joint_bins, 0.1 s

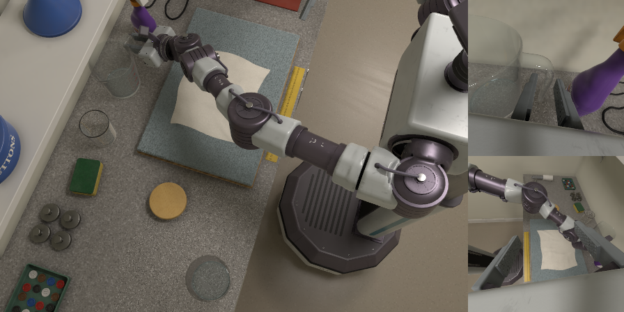R joints 106 54 -57 122 -64 32 -96, 429 -82 1306, 16 79 -60, 95 4 31, 104. L joints 79 -6 -102 39 -15 -34 -73, 840 -65 995, 91 -12 -41, -15 -99 -5, 30. Torso joints 761. Camera 339 498 2045, 10 -30 -95, -95 -31 0

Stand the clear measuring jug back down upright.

128 128 128 128 128 128 128 255 128 128 128 128 128 128 128 74 128
